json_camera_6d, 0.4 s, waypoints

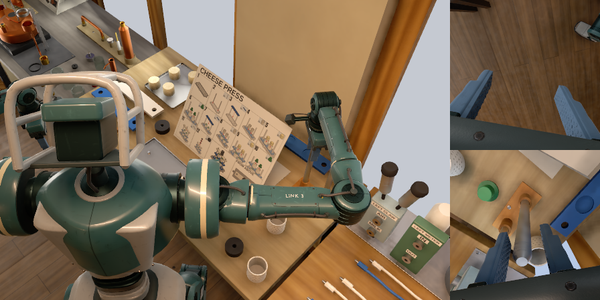R 269 6 1285, 0 63 78, -8 -77 63, 37. L -592 -36 1381, 0 63 78, 29 75 -60, 76. Base. Camera 1213, 0 -62 -78
{"right": {"position": [0.269, 0.006, 1.285], "rotation": [-0.997, 0.061, -0.046, -0.077, -0.773, 0.630], "gripper": 0.037}, "left": {"position": [-0.592, -0.036, 1.381], "rotation": [0.957, -0.226, 0.184, 0.291, 0.746, -0.599], "gripper": 0.076}, "base": [0.000, 0.000, 0.000]}

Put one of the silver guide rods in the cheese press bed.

{"right": {"position": [0.269, 0.008, 1.287], "rotation": [-0.997, 0.061, -0.046, -0.076, -0.774, 0.628], "gripper": 0.000}, "left": {"position": [-0.592, -0.036, 1.381], "rotation": [0.956, -0.228, 0.183, 0.293, 0.745, -0.599], "gripper": 0.076}, "base": [0.000, 0.000, 0.000]}
